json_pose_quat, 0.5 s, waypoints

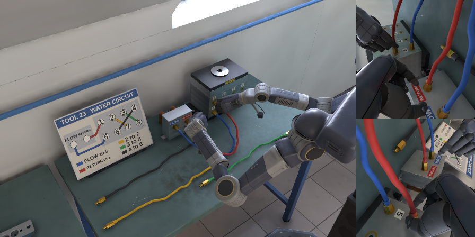R 641 74 115, 81 -7 -58, 0 99 -12, 7, tips 15 31 124, 15 64 125, 7 43 74, -10 40 66, -21 39 59. L 616 276 121, 81 7 -58, 0 99 12, 19, tips 15 -23 124, 15 -70 125, 6 -44 74, -10 -40 66, -22 -39 60. Base. Camera -323 1006 1220, 61 -43 -67, -58 -82 0
{"right": {"position": [0.641, 0.074, 0.115], "rotation": [0.454, -0.026, 0.889, -0.053], "gripper": 0.007, "thumb": [0.015, 0.031, 0.124], "index": [0.015, 0.064, 0.125], "middle": [0.007, 0.043, 0.074], "ring": [-0.010, 0.040, 0.066], "little": [-0.021, 0.039, 0.059]}, "left": {"position": [0.616, 0.276, 0.121], "rotation": [0.457, 0.030, 0.888, 0.052], "gripper": 0.019, "thumb": [0.015, -0.023, 0.124], "index": [0.015, -0.070, 0.125], "middle": [0.006, -0.044, 0.074], "ring": [-0.010, -0.040, 0.066], "little": [-0.022, -0.039, 0.060]}, "base": [0.000, 0.000, 0.000]}

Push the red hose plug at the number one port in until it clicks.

{"right": {"gripper": 0.000, "thumb": [0.015, 0.035, 0.124], "index": [0.016, 0.056, 0.125], "middle": [0.007, 0.043, 0.075], "ring": [-0.010, 0.040, 0.065]}, "left": {"index": [0.015, -0.071, 0.125], "middle": [0.006, -0.043, 0.074], "little": [-0.021, -0.039, 0.060]}}
